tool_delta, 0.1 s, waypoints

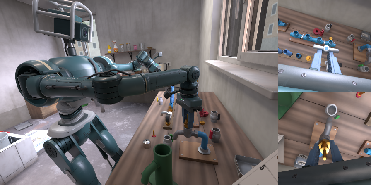R 181 293 486, 0 100 0, -20 0 98, 27. L 161 159 814, 68 71 -18, -26 0 -97, 16. Base. Camera 1222, -2 28 96, 100 9 0

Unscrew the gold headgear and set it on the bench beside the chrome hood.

R500500498501500501513 L500500499500500500484 B501500500
